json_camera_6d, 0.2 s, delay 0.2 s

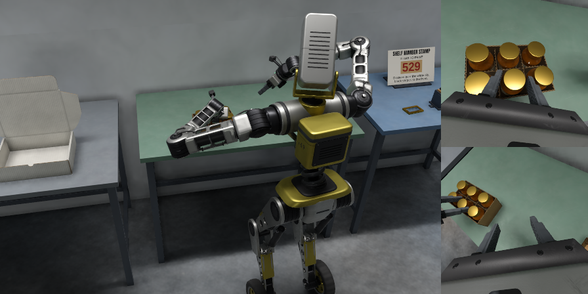R 210 -280 2013, -56 43 71, 49 -52 70, 64. L -20 -140 1987, 1 14 99, 100 2 -2, 51. Base. Camera 1174, 1 -80 -60
{"right": {"position": [0.210, -0.280, 2.013], "rotation": [-0.665, -0.743, -0.083, 0.490, -0.517, 0.702], "gripper": 0.064}, "left": {"position": [-0.020, -0.140, 1.987], "rotation": [0.025, -0.990, 0.141, 1.000, 0.023, -0.018], "gripper": 0.051}, "base": [0.000, 0.000, 0.000]}

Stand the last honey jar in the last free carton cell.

{"right": {"position": [0.209, -0.280, 2.013], "rotation": [-0.665, -0.743, -0.083, 0.490, -0.517, 0.702], "gripper": 0.064}, "left": {"position": [-0.020, -0.158, 1.973], "rotation": [0.026, -0.990, 0.142, 1.000, 0.024, -0.018], "gripper": 0.050}, "base": [0.000, 0.000, 0.000]}
